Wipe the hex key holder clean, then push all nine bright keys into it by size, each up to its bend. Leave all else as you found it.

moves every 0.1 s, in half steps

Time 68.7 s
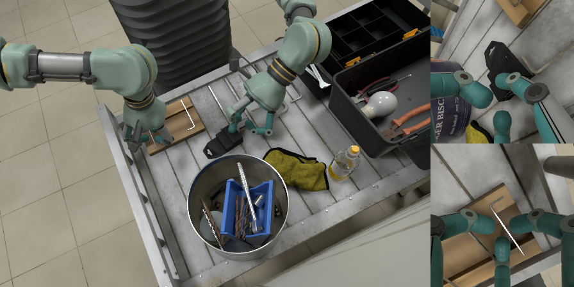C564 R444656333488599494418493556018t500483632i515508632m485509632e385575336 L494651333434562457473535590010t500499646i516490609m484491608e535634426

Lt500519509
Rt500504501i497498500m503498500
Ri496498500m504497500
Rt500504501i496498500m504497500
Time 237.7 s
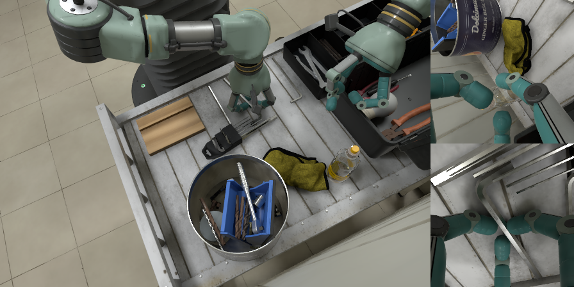C564 R504660355500600500408500538013t500486633i513507633m488507633e437579346 L542622327446568451487551585010t500500647i516490608m484490608e568587427

Rt500504500i500501500m504497500
Rt500505500m505497500
Rt500505500m505498500
Rt500505500m505498500
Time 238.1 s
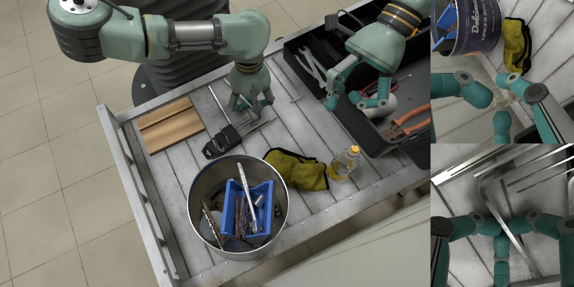C564 R504660355500600500408500538007t500491633i514508633m492504633e437579346 L542622327446568451487551585010t500500647i516490608m484490608e568587427

Ri499499499m503499499
Rt500503497i494496496m505498496
R496498500502500504500
R498494500509500507500t500504497i493495496m506497496
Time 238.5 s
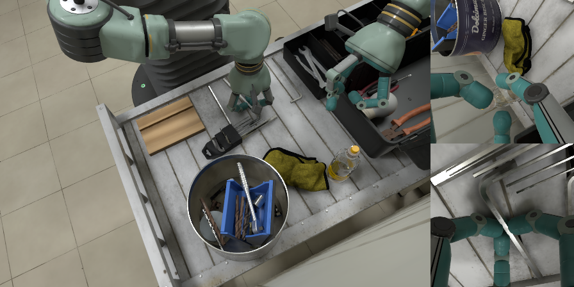C564 R504660355499600501408499538005t500492633i513508632m493504633e438579346 L542622327446568451487551585010t500500647i516490608m484490608e568587427

R500490500515500513500
R500488498520500514500
R500486498520500514500i493496496
R500486498520500514500t500505497m507497495
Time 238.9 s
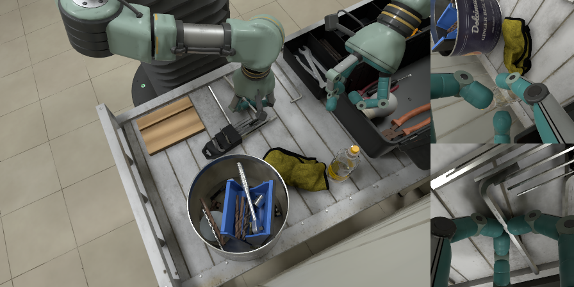C564 R504659355491599512408487538004t500492633i513508633m493503633e442579348 L542622327446568451487551585010t500500647i516490608m484490608e568587427

R494486505515500511500t500506496i492495495m508496494
R487490515511500507500
R477492526t500507495i491494494m509495493
R470496537i490494493m510495492
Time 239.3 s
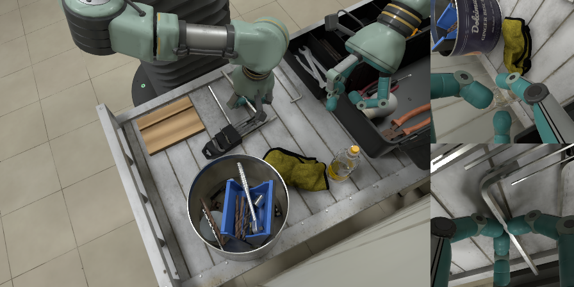C564 R502657358486597518409481537004t500492633i512508633m493503633e443579349 L542622327446568451487551585010t500500647i516490608m484490608e568587427

R466494542t500508494m511495491
R466490546498500498500i489493492m511494491
R472480537491500495500i488493491m512494490
R481466526480500486500t500509493i487492491m513493490
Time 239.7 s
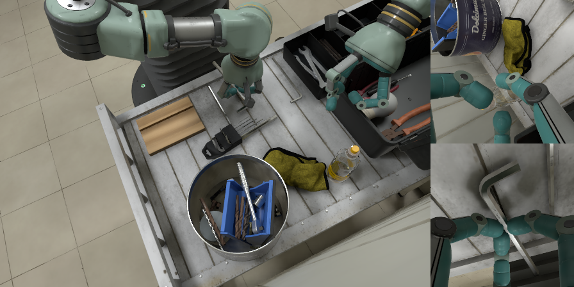C564 R497656365488598515409484537004t500492633i512508633m493503633e438578346 L542622327446568451487551585010t500500647i516490608m484490608e568587427

R487458513476500480500t500510493i487492490m513493489
R493460509474500481500t500510492i486491489m514493488
R496470504480500484500t500511492i485491489
Rt500511491i485491488m515492486
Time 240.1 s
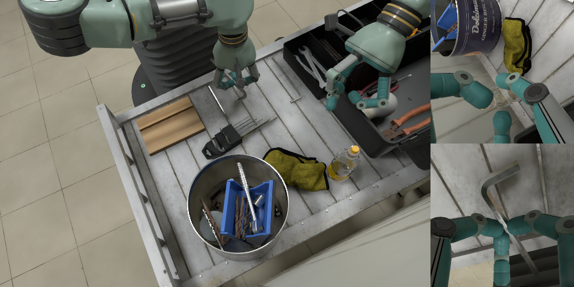C564 R496650365500600501408499538004t500493633i512508633m493503633e433572343 L542622328446568451487551585010t500500647i516490608m484490608e568587427

R498492500t500512491i484490488m516492486
Rt500512490i484490487m516491485
Ri483490486m517491484
Rt500513489i482489485
R494496499500504500500m518490483
R489494489500510500500
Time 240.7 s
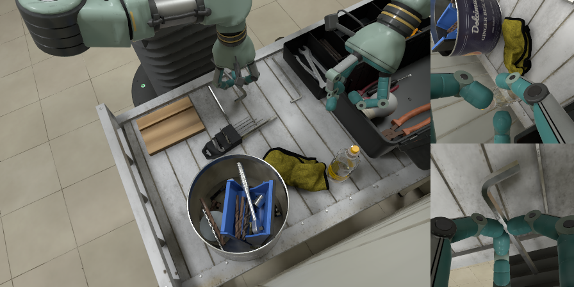C564 R496649365500600500408500539004t500493633i512508633m493503633e432571343 L542622327446568451487551585010t500500647i516490608m484490608e568587427

R481492476500520500500
R472490461500532500500
R463488451500540500500
R460486446502544500500m517492484
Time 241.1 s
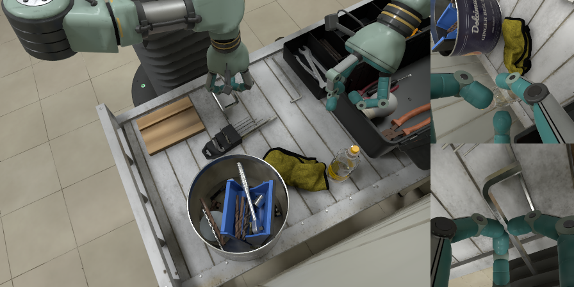C564 R492648359500600500416500554003t500493633i512508633m494502632e427571341 L542622327446568451487551585010t500500647i516490608m484490608e568587427

R460486444502546500500
R460486444502548500500
R460486444500548500500 L488500503502500502500
R458486444500546500500 L473506507504500504500
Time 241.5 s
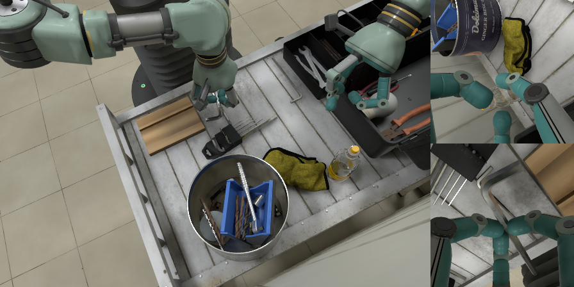C564 R486646349501600501434499575003t500493633i512508633m494502632e418571338 L542622327446568451487551585010t500500647i516490608m484490608e568587427

R460486442500546500500 L443514510507498507500
R460486442502546500500 L413524515507496511500
R465488449502542500500 L403526518509496511500
R470492463500532500500 L417522516507496511500
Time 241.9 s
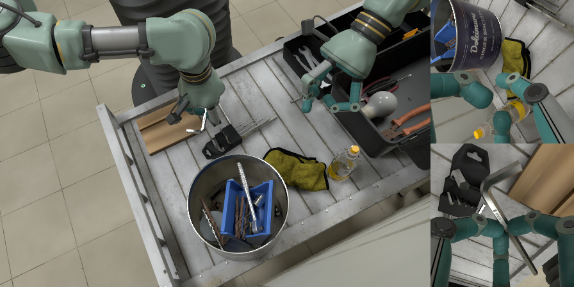C564 R479644339501600502458499591003t500493633i512508633m494502632e409571336 L530626329443567453482546587010t500500647i516490608m484490608e568592428

R477496472500524500500 L435516513507498509500e485530493
R482498478500518500500 L447514511505498508500e479544492
R484498478500518500500 L447512509505500506500e461576488
R479500472500522500500 L435516511505498508500e430620483
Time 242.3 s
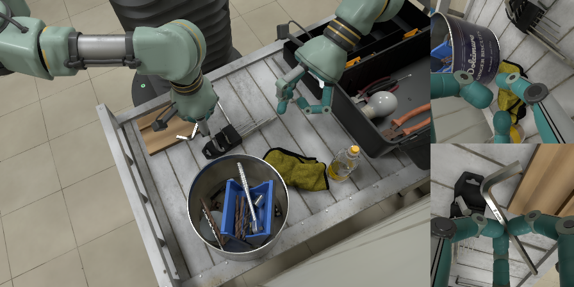C564 R476644334501600502470498595003t500493633i512508633m494502632e406571336 L519629331440566455479542588010t500500647i516490608m484490608e565599427

R472504461500532500500 L413526515509496511500e391650477
R465510449500540500500 L399536518511494513500e373648479
R460512444502544498500 L401546516509494513500e378620484
R458512440502546498500 L418554508507496511500e397590490
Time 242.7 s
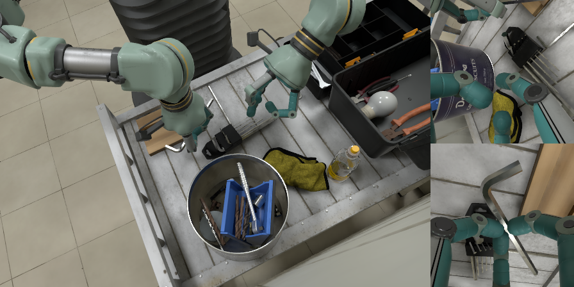C564 R470646326502600502492498600003t500493633i512508633m494502632e401573335 L503635334436564457474535590010t500500647i516490608m484490608e546624424

R458512442502546500500 L442564500e421560496
R460512442500548500500 L463568494e446540499
R460512442500546500500 L477564492
R462512444500546500500 L485554495
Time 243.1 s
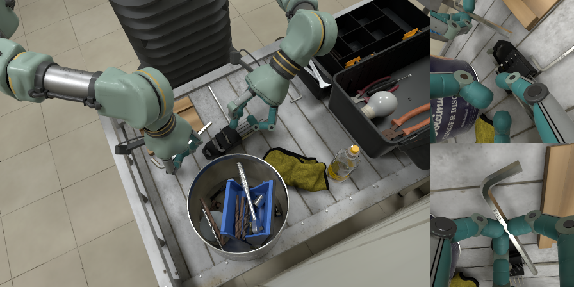C564 R463649315503600502520497598003t500493633i512508633m494502632e396576335 L495647333435563458473533590010t500500647i516490608m484490608e534633424

R467514449500542500500 L492540501
R478518464500534500500 L496528504
R494528484500524500500 L499518506
R510532499 L500518504t500503502
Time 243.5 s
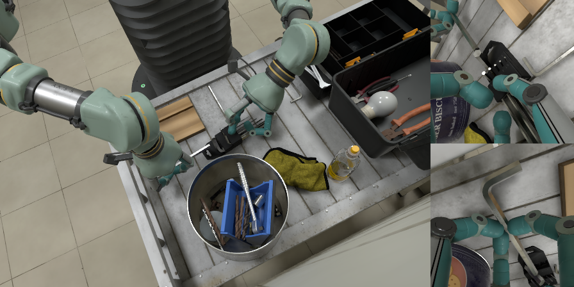C564 R459653308504600502541496591003t500493633i512508633m494502632e394579336 L493652333435562457473533590013t500496644i516490608m484490608e532635425

R517528506 Lt500505503
R515518509 Lt500507504
R509508505 Lt500508505
Lt500510506
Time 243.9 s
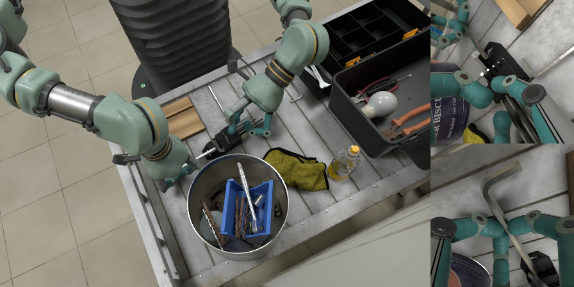C564 R461657309504600502543497590003t500493633i512508633m494502632e397582336 L493652333434562457473533590013t500494643i516490608m484490608e532636426

Lt500511506
Lt500512506
R500498502 Lt500513507
R502500502 Lt500514507
R504502502502498498500 Lt500514508
R506504503502496498500 Lt500515508
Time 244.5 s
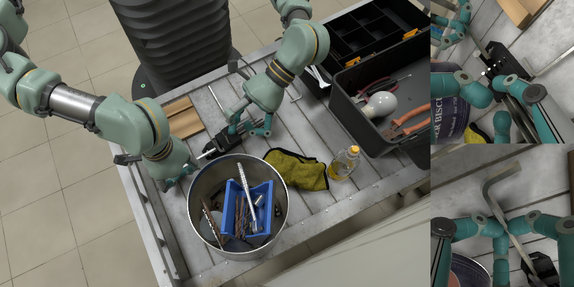C564 R462657309504600502543496590003t500493633i512508633m494502632e397582336 L493652333434562457473534590012t500496644i516490608m484490608e532635425

R506504503502494496500 Lt500516508
R507504505502494498500 Lt500516508
R507504505 Lt500517508
Lt500518508
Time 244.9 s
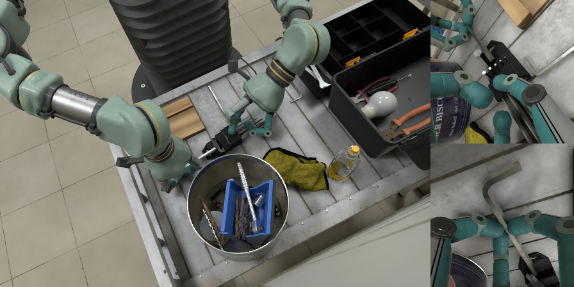C564 R463658309505600504540495592003t500493633i512508633m494502632e398583336 L493651333434562457473534590012t500497645i516490608m484490608e532635425

Lt500518508
Lt500519508
hold
Lt500520508
Lt500520509
hold
Lt500520509
R502498502 Lt500521509
hold
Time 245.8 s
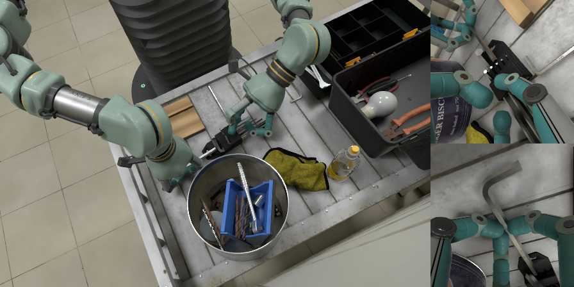C564 R463659309505600504540495592003t500493633i512508633m494502632e398583336 L494651332435562456473534590011t500498646i516490608m484490608e532635425

hold
Lt500522509
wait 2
R502498504 Lt500522509
R505498506 Lt500523509
R507498505
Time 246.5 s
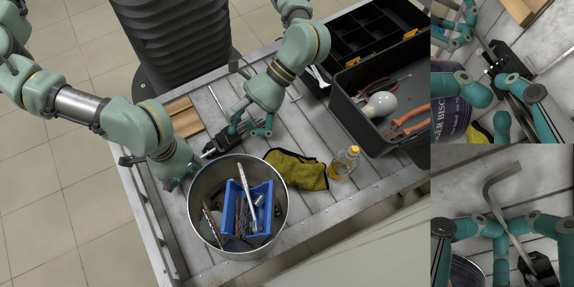C564 R464659310505600504540495592003t500493633i512508633m494502632e398584336 L494651332435562456472534590010t500499646i516490608m484490608e532635425

R507496505
Lt500523509
R504496504 Lt500524509
R504498504
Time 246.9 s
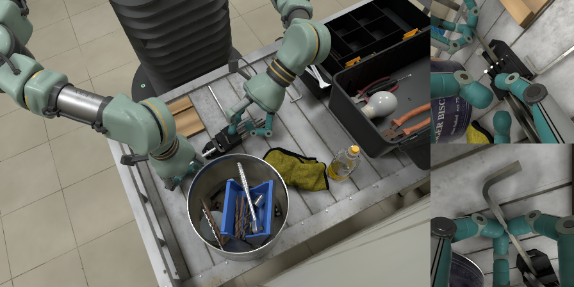C564 R465659310505600504540495592003t500493633i512508633m494502632e399583336 L494651332435562456472534590010t500499646i516490608m484490608e532635425

R505498506
hold
Lt500524509
R504498504 Lt500525509
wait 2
R498498502
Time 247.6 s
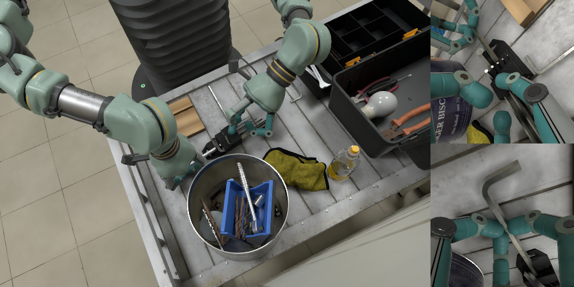C564 R465659310505600503540495592003t500493633i512508633m494502632e399584336 L494651332435562456472535590010t500500646i516490608m484490608e533635425

R494498501
R496498500 Lt500525509
hold
R502496502
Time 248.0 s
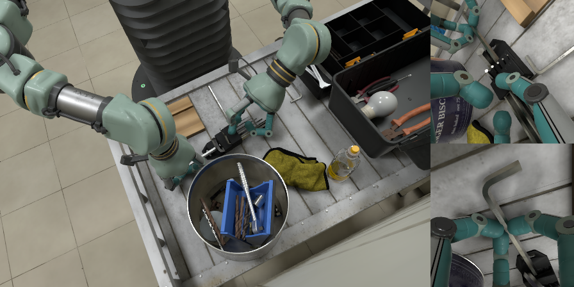C564 R464659310505600504540495592003t500493633i512508633m494502632e399584336 L494651332435562456472535590010t500500646i516490608m484490608e532635425

R504496504
R507496505
hold
R502498504
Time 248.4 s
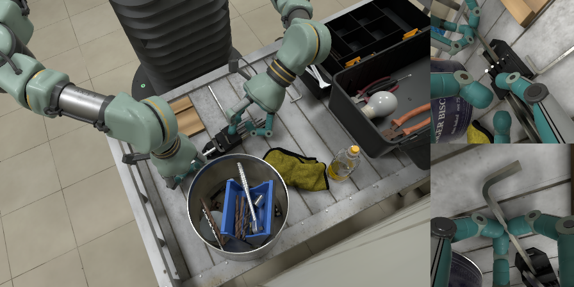C564 R465659311505600504540495592003t500493633i512508633m494502632e399584336 L494651332435562456472535590010t500500646i516490608m484490608e532635425

hold
hold
R509498505
R515498511
R524498518
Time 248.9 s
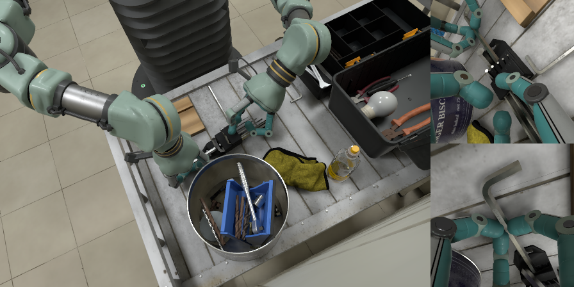C564 R467659312505600504540495592003t500493633i512508633m494502632e400584336 L494651332435562456472535590010t500500646i516490608m484490608e532635425

R528498521
R532498523 Lt500524509
R534498521
R532496519
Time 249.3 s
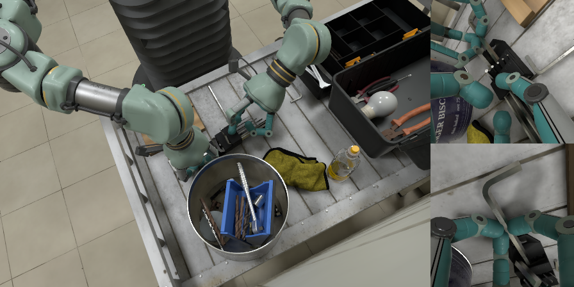C564 R472659316505600504540495592002t500493633i512508633m494502632e404584337 L494651332435562456472535590010t500500646i516490608m484490608e532635425

R526496517t500510493i486491490m513494489
R515496513t500503498i495497497m505498497
Rt500499500i501500500m499500500
Rt500498500i502501500m498501500
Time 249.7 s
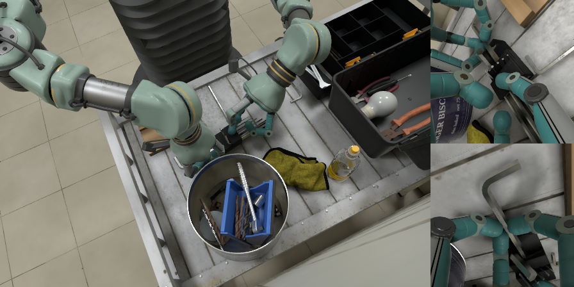C564 R475659317505600504540495592005t500491633i513508633m493502633e407584337 L494651332435562456472535590010t500500646i516490608m484490608e532635425

Rt500497499i503502499m497502499
R500498500t500496499i504503500m497502499
Rt500490500i507504500m491506500
Ri504502500m492506500 Lt500524508
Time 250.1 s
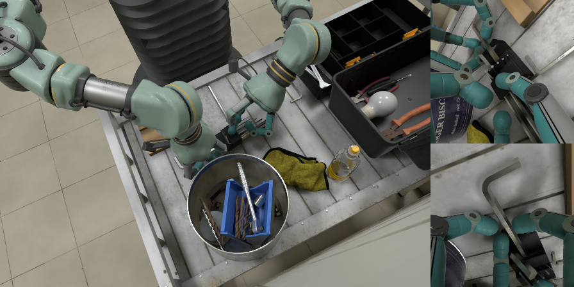C564 R475659317505600504540495592018t500484633i518511633m487506632e407584337 L494651332435562456472535590010t500500646i516490608m484490608e532635425

Ri500499500
hold
Ri498499500 Lt500523509
R500490502
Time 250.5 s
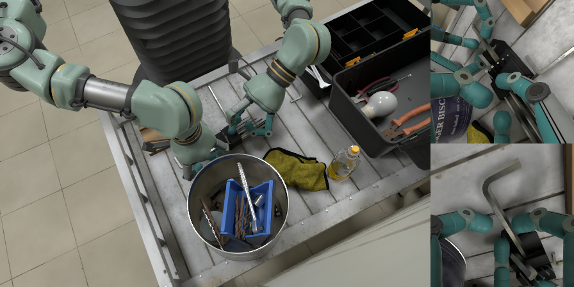C564 R475659317505600504540495592023t500480633i517510633m483509632e407584337 L494651332435562456472534590010t500500646i516490608m484490608e532635425

R496482500
R483468496500502498500
R465462488502506498500 Lt500522509
R435464478502510498500
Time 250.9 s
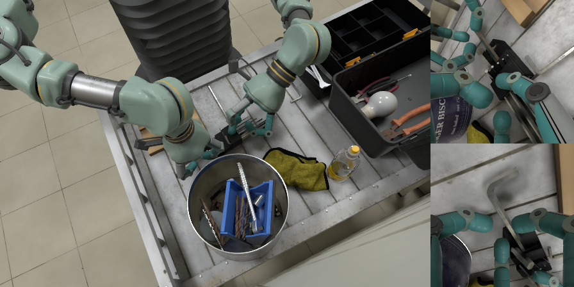C564 R472654316506600504541494591023t500480633i517510633m483509632e404582336 L494651332435562456472534590010t500500646i516490608m484490608e532635425

R417470472502514500500
R419480474502512500500
R438486480502510498500
R465492489
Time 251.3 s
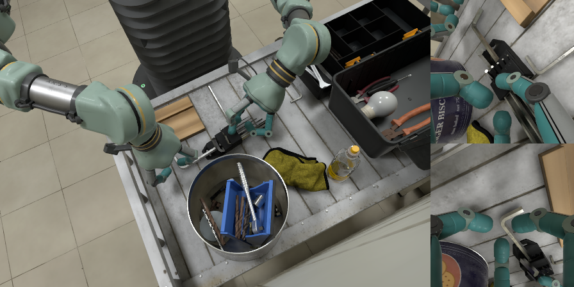C564 R459650311507600504548493588023t500480633i517510633m483509632e391579336 L494651332435562456472534590010t500500646i516490608m484490608e532635425

R485496495
Lt500522509
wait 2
Rt500501500 Lt500521509
Rt500510502i497498502m504499502
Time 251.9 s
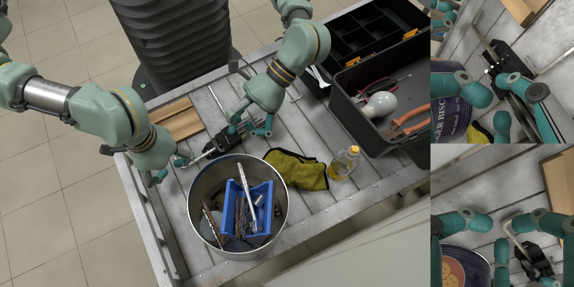C564 R458650311508600504548492587023t500480633i517510633m483509632e389579336 L494651332435562456472534590010t500500646i516490608m484490608e532635425

Rt500524506i499501514m502499515
Rt500539503i501504521m501499521 Lt500522509
Rt500541495i495502517m497501518
Ri495500508m503498507
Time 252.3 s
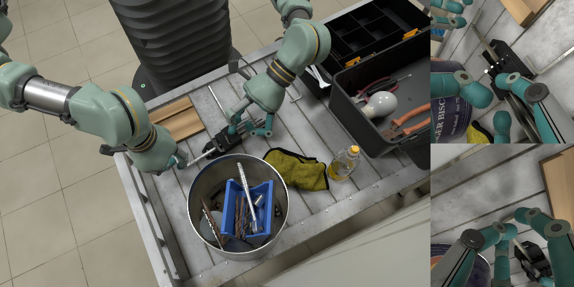C564 R458650311508600504548493587026t500518639i519514653m481510653e389579336 L494651332435562456472534590010t500499646i516490608m484490608e532635425

Rt500513493
Ri497498500m504497500
Rt500498502i497498497m503498497 Lt500522510
Rt500489507i496496486m505498486
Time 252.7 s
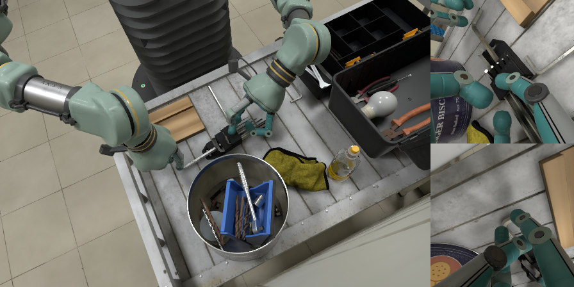C564 R458650311508600504548493587026t500530632i512511654m486507654e389579336 L494651332435562456472534590010t500499646i516490608m484490608e532635425

Rt500476514i500496468m502499468 Lt500522509
Rt500474512i504498460m495504460 Lt500523509
Rt500482508i508503471m492505469
Rt500487506 Lt500524509
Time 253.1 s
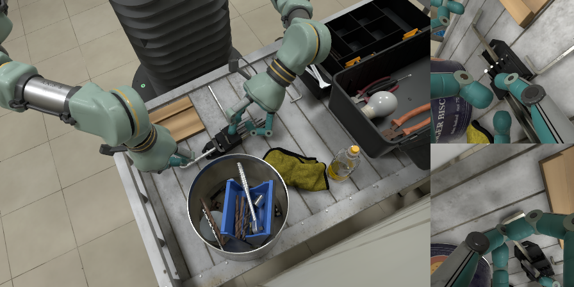C564 R458650311508600504548493587009t500508644i513506616m486507615e389579336 L494651332435562456472535590011t500499647i516490608m484490608e533635425

Rt500491503i503503493m497503497 Lt500522508
Rt500495502m498501498
R500500500t500497501i502501497 Lt500523508
R500510502m500500498 Lt500525509
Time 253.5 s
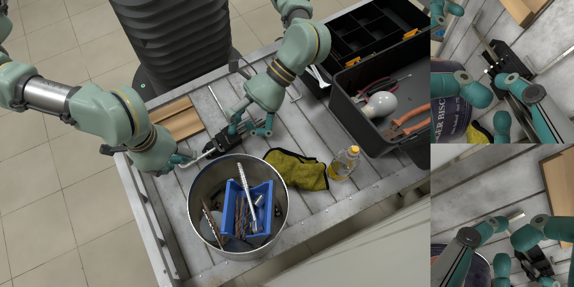C564 R458650311508600504548493587009t500500647i516509609m483509609e389579336 L494651332435562456472535590010t500499646i516490608m484490608e532635425

R500522502502500502500
R498530502
R500530504
R505520506500502500500
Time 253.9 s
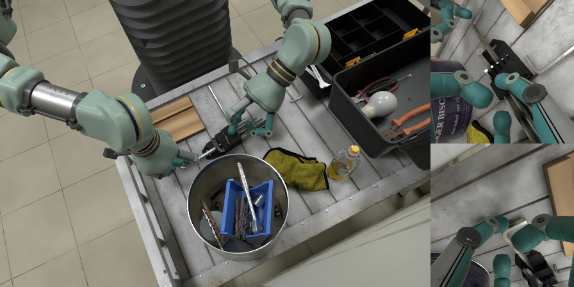C564 R458655311507600505548492587010t500500647i517510608m483509608e390582336 L494651332435562456473535590010t500499647i516490608m484490608e532635425

R513508511502502498500
R520502514502502496500 Lt500525508
R524498516504502496500
R524498516504502496500
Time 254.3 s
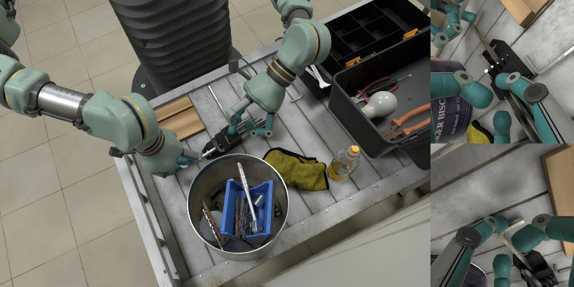C564 R460656313509599506549490587010t500499647i517510608m483509608e392583336 L494651332435562456472535590010t500500646i516490608m484490608e532635425

R522500516 Lt500524509
R515500511502502498500 Lt500523509
hold
Rt500502499
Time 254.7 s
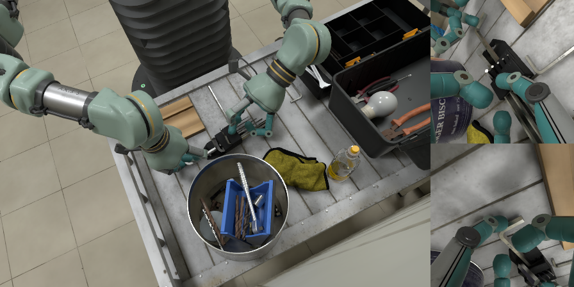C564 R463656315510599507550489586010t500499647i517510608m483509608e393584336 L494651332435562456472534590010t500500646i516490608m484490608e532635425

hold
Rt500502498
R505500506 Lt500522509
R509498507504502498500
R513498511505504493500t500503499
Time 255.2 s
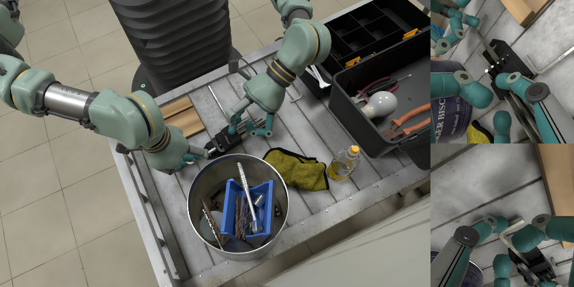C564 R463656315511599508551487585010t500499647i517510608m483509608e393584336 L494651332435562456472534590010t500500646i516490608m484490608e533635425

R520498514509508489500
R522498516511510487500
R526500517513512487500
R526498515513512487500 Lt500522509
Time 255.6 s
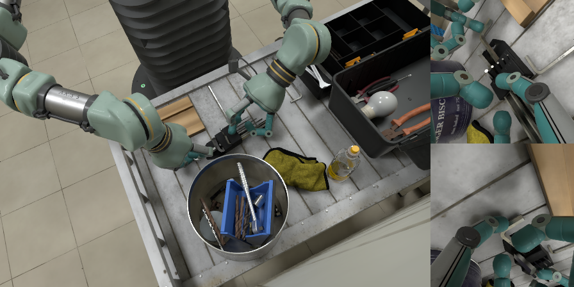C564 R467656318519597514554478581010t500500647i517510608m483509608e392587337 L494651332435562456472534590010t500500646i516490608m484490608e532635425

R524500516511510487500
R519498512509508489500
R513500509
R507500505504502498500
